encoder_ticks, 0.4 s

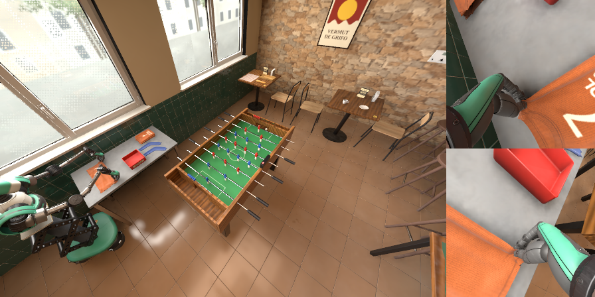R joints 66 2 -52 50 37 -83 35, 602 -18 32, -41 0 -91, 91 1 -41, 0, tips 16 39 126, 22 51 126, 8 52 126, -12 47 121, -27 49 109. L joints 57 33 -25 52 41 -82 -3, 597 395 29, -41 -1 -91, -91 -1 41, 0, tips 16 -39 124, 21 -53 126, 7 -51 125, -12 -47 121, -28 -49 109. Torso joints 247. Base. Camera 780 -1571 1436, 48 47 -74, 65 -76 -6
2805,2072,1455,2615,2466,1103,2448,0,16,39,126,22,51,126,8,52,126,-12,47,121,-27,49,109,2691,2424,1768,2638,2510,1112,2018,0,16,-39,124,21,-53,126,7,-51,125,-12,-47,121,-28,-49,109,247,0,0,2048

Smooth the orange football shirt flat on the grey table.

2815,2060,1456,2584,2464,1114,2441,0,21,84,100,18,26,114,5,38,119,-12,48,121,-28,49,109,2710,2412,1763,2604,2504,1122,2007,0,21,-80,100,18,-27,113,5,-40,119,-12,-47,121,-28,-50,109,247,0,0,2048
